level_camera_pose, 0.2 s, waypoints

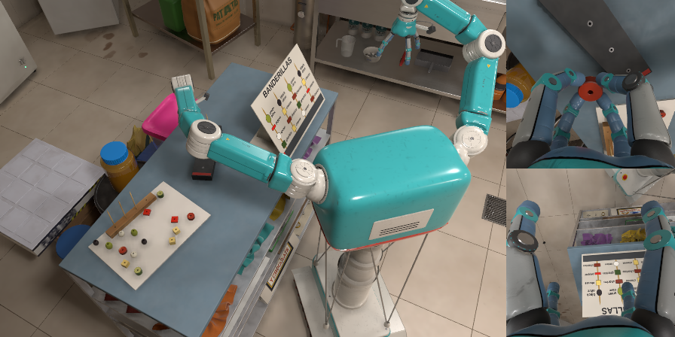R 471 914 1249, 0 100 0, -98 0 -22, 126, tips 0 -73 123, 72 0 123, 0 72 123, -72 0 123. L -292 1148 1129, 0 100 1, 100 0 -6, 22, tips 0 17 123, 18 0 123, 0 -18 123, -18 0 123. Base. Camera 1313, -4 78 62, 100 5 0
R618729562500600500402500478126t500500500i500500500m500500500r500500500 L427787532500600501600500494022t500500500i500500500m500500500r500500500 B500500500

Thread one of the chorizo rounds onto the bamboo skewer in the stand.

L432784544500600501600500494008t500489495i483500491m500517492r516500492
